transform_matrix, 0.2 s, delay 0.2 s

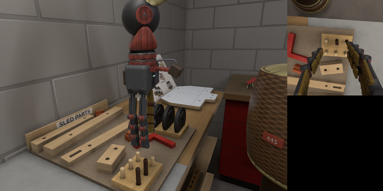R 561 -86 157, -1 0 -100, 68 73 -1, 62. Base. Camera 707 321 390, -32 -90 -29, -94 34 -3
matrix: -0.732 0.681 -0.013 0.561 0.681 0.732 -0.002 -0.086 0.008 -0.010 -1.000 0.157; gripper: 0.062
base: 0.000 0.000 0.000

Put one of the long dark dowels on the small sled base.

matrix: -0.651 0.759 -0.004 0.565 0.759 0.651 0.003 -0.083 0.005 -0.001 -1.000 0.131; gripper: 0.029
